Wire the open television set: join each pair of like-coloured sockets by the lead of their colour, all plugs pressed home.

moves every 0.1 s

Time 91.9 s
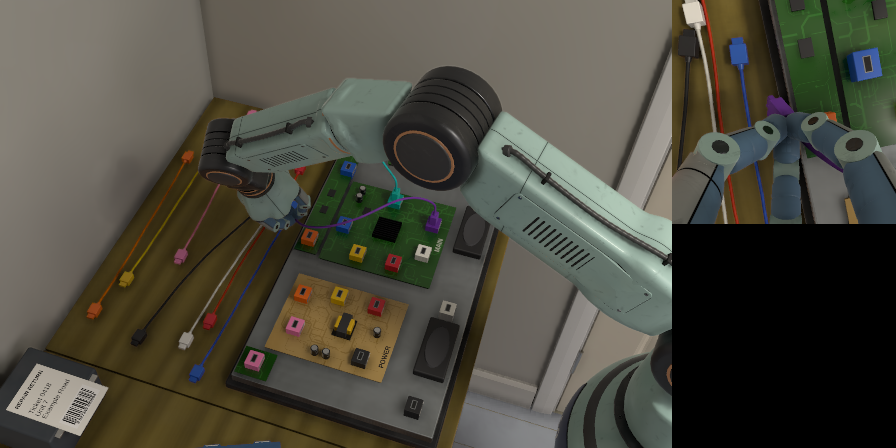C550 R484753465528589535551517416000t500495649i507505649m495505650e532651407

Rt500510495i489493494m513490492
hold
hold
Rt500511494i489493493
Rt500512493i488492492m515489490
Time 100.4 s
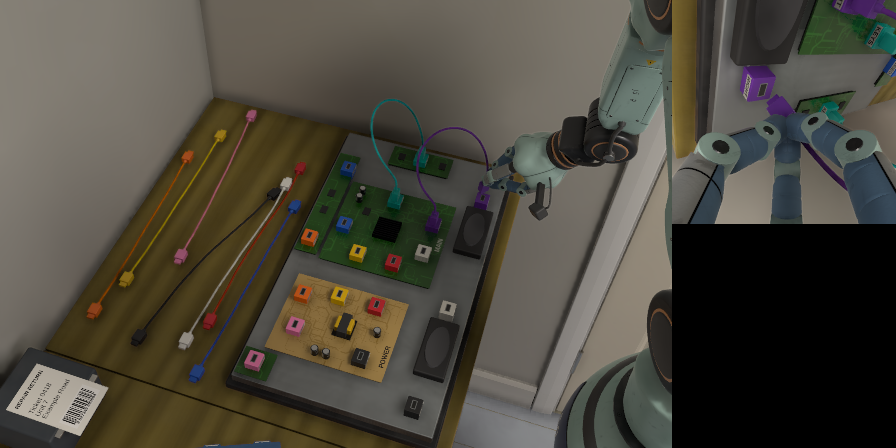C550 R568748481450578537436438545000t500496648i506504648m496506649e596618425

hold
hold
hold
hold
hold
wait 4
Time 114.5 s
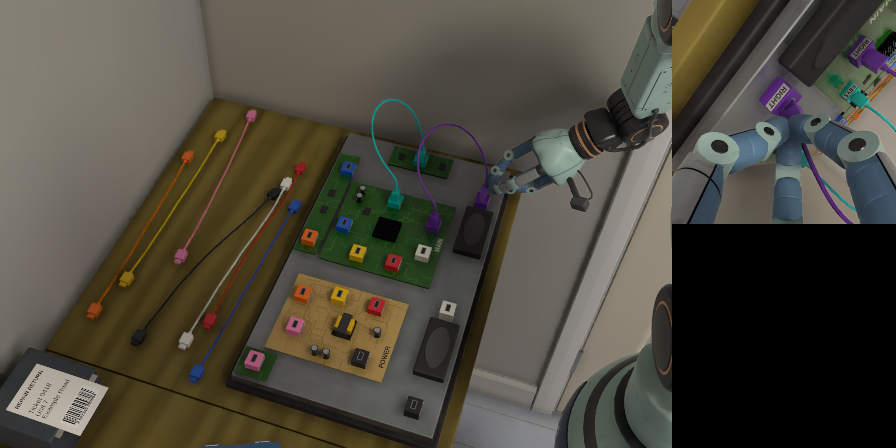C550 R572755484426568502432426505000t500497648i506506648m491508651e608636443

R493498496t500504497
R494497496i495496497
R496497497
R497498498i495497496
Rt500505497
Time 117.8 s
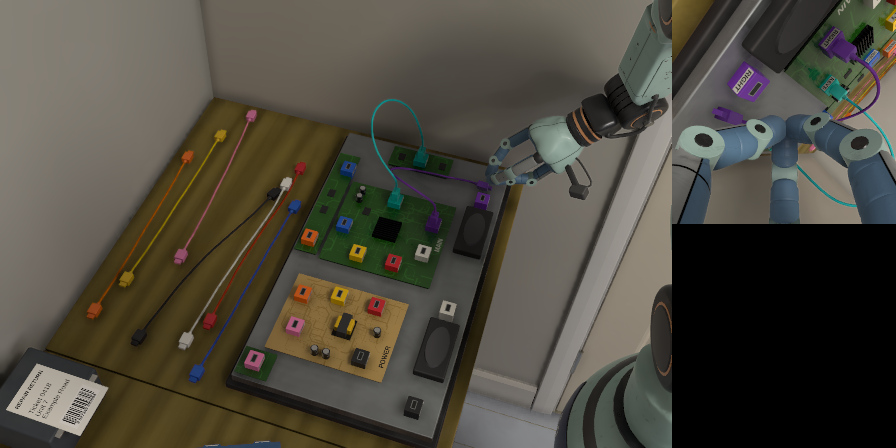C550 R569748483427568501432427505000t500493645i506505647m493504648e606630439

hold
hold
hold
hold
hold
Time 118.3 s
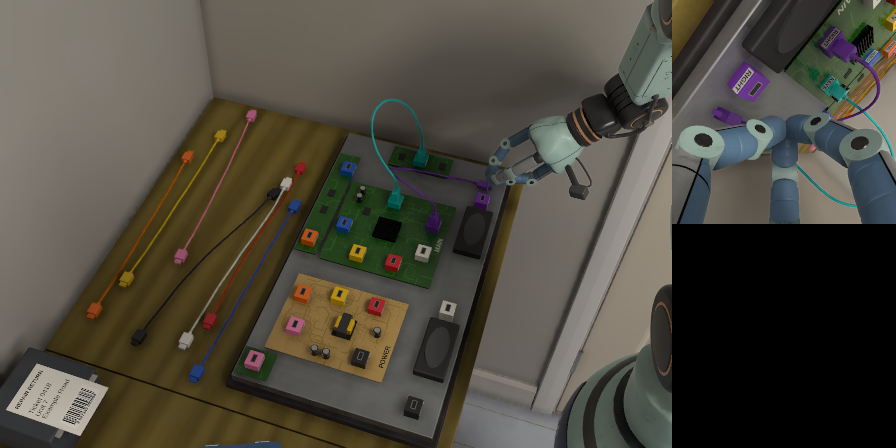C550 R569748483427568501432427505000t500493645i506505647m493504648e606630439

hold
hold
hold
hold
hold
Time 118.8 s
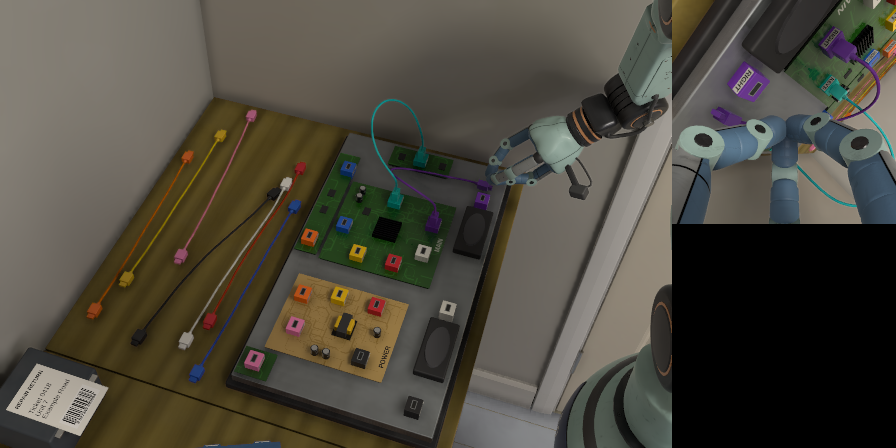C550 R569748483427568501432427505000t500493645i506505647m493504648e606630439

hold
hold
hold
hold
hold
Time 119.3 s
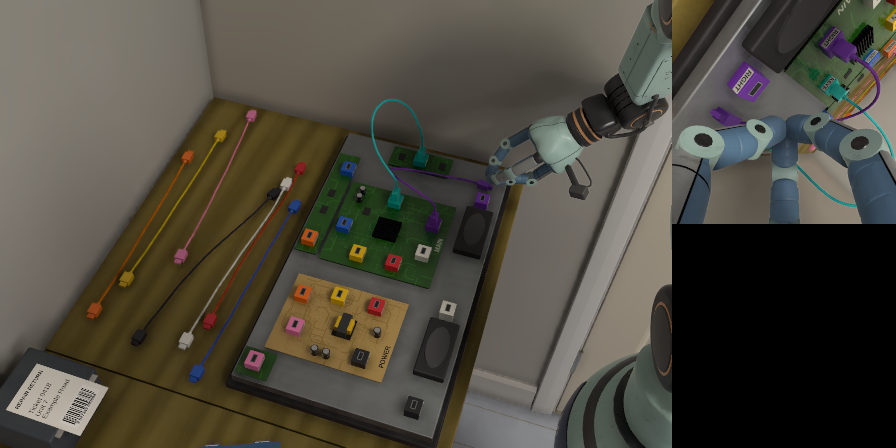C550 R569748483427568501432427505000t500493645i506505647m493504648e606630439

hold
hold
hold
hold
hold
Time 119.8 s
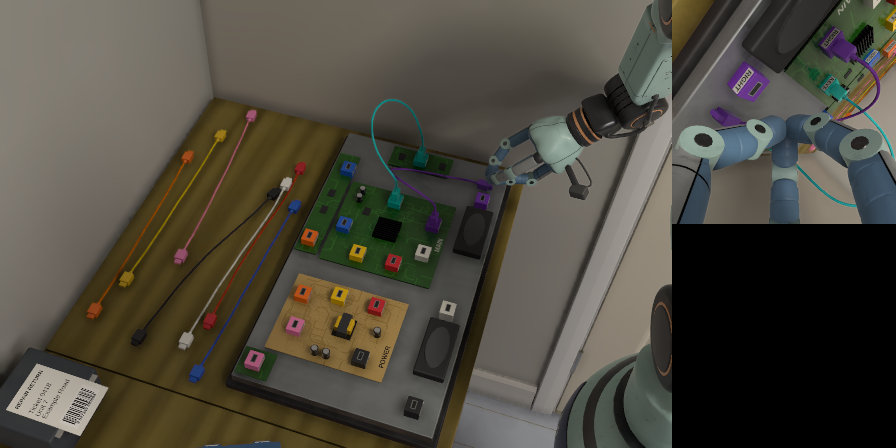C550 R569748483427568501432427505000t500493645i506505647m493504648e606630439

hold
Rt500502499
R500500501500501499500m505498497
R499498504497502494500t500497500i501501499m500501498
R498497507494504488500t500487501i510507500m491506499
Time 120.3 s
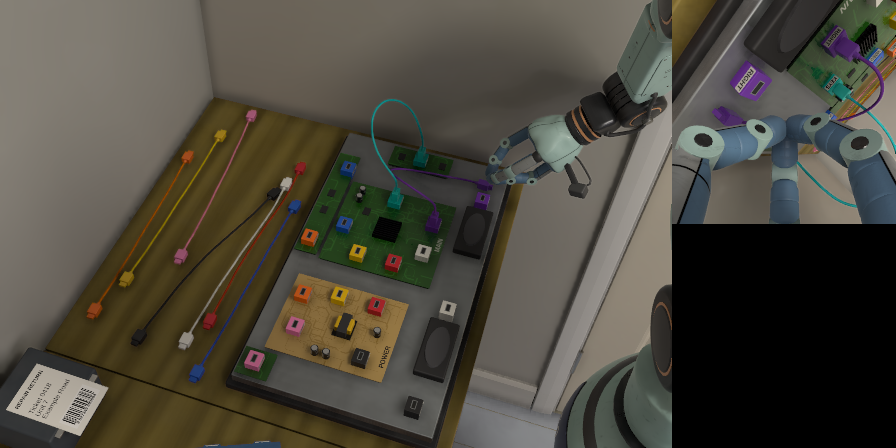C550 R570748483428570501431428506000t500493645i506505647m493505648e605629438

R497497508492506484500t500481501i516510500m486509499
R497498510492507482500t500484501m486508501
R498500510492507481500t500492501i509504501
R498501510493507482500m496502500
R497502509494507483500i501499500m499500500
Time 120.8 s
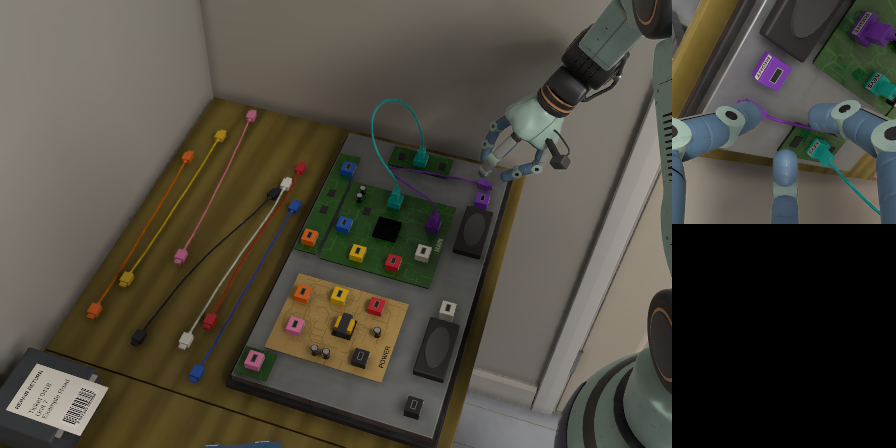C550 R569748488456590496413458525035t500474647i522514647m479513647e596626434

R497503508494508483500t500501500i500499500
R497505507495508482500i499499500
R497506506495508482500i499499500m501499500
R497507504496508482500t500501500
R498509502496509480500
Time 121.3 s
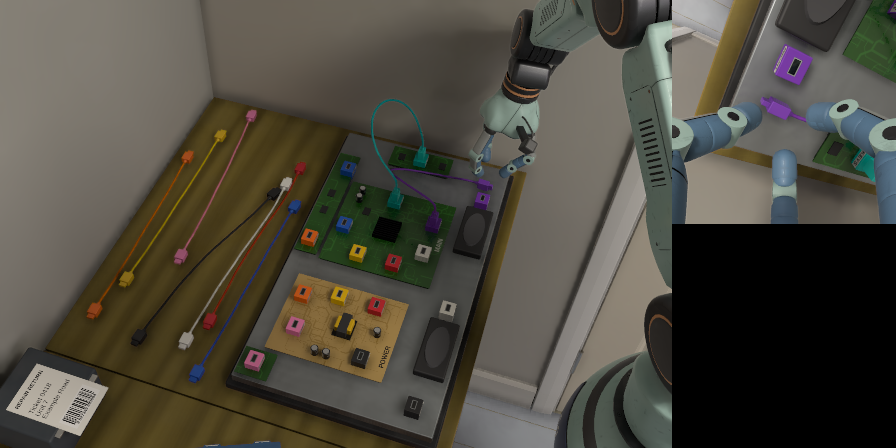C550 R568751492487599491409492541034t500475647i521513647m479513647e586629434

R498510501497509480500t500501500i499499500
R498510501497509480500t500501500
R498510501498508482500
R499509501499507485500
R499506500500504491500
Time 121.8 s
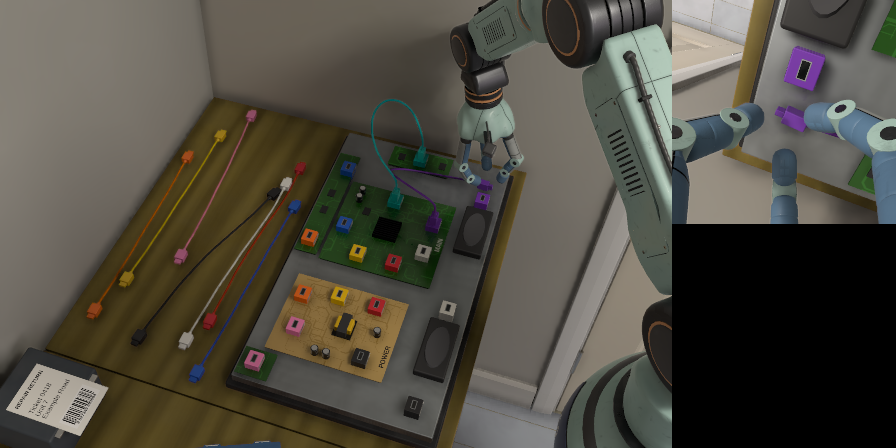C550 R568756492519597486419524554032t500476647i520512647m480512647e576638438

hold
hold
hold
R500503499499499501500
R500507498
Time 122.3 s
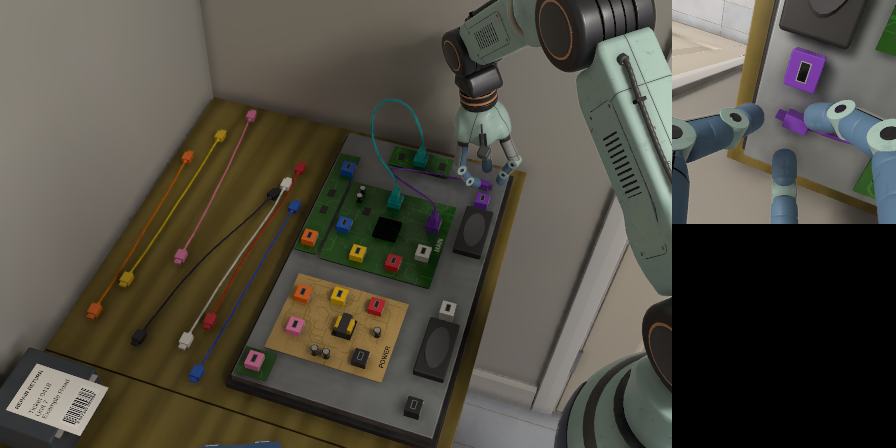C550 R568757492521597486420526554031t500477647i520512647m480512647e575639438

R500509498
R500509499
R500508500
R500506501
hold
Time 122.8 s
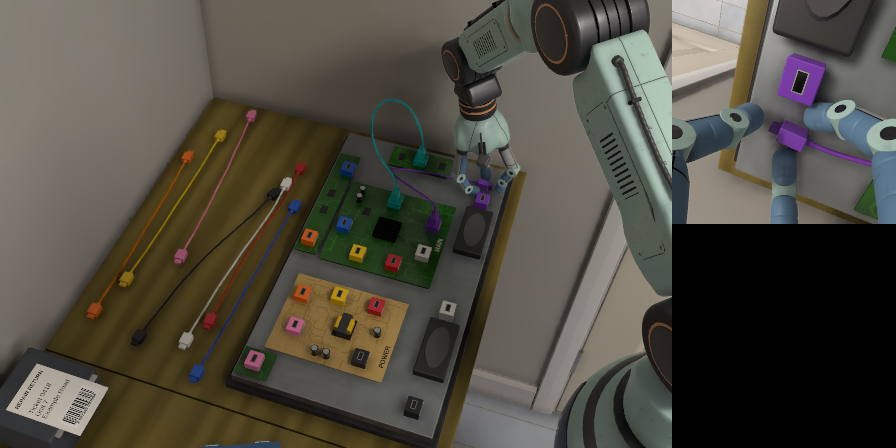C550 R568761491521597485420526554031t500477647i520512647m480512647e575641440

hold
hold
R500502499t500505500i495497500m505497500
hold
Rt500505500i495498500
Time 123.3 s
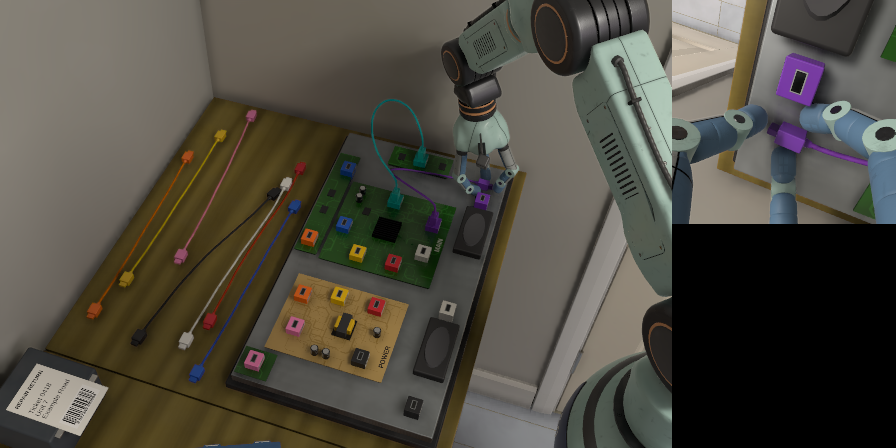C550 R568762491521597486420525554024t500480647i517509647m483509647e574641440

R501502500t500505500i495498500m505498500
Rt500505500i495498500m504498500
Rt500505500i496498500m504498500
Rt500501500i496498500m500501500
R500501500t500503498i496498498m504498498
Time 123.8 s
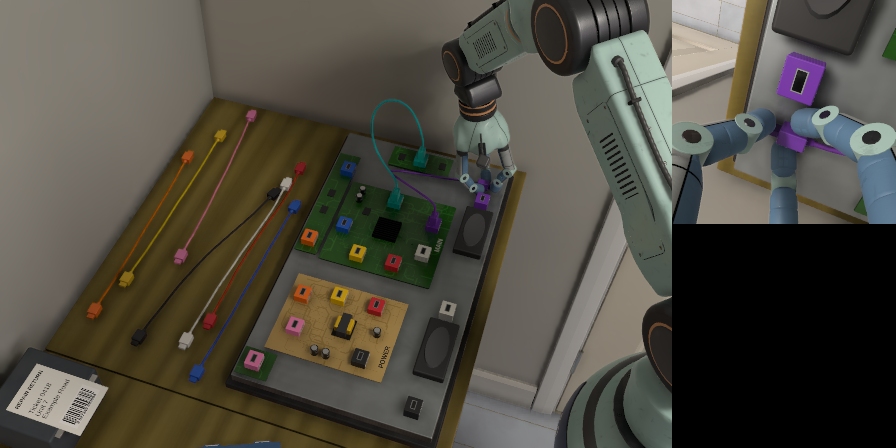C550 R568762491521597486420525554014t500485647i512507647m487507647e575641440

R500499500t500507496i492496495m509495495
R500496500t500511494i487493492m514492492
R500492500t500510495i488494493m514492492
R500489500m514491492
R500486500i489497495
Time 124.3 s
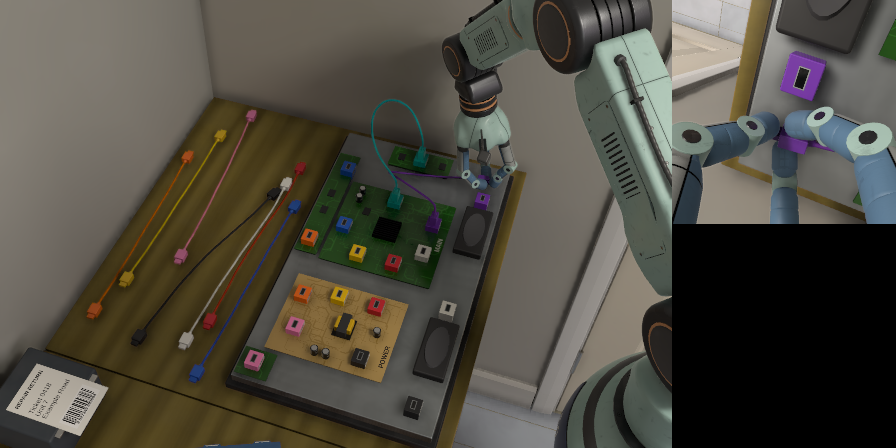C550 R568759491521597486420525554009t500488645i510504645m488508646e575640439

R500485500
R500490500t500507497i489498495
hold
R500500500
Ri489499494m514490491
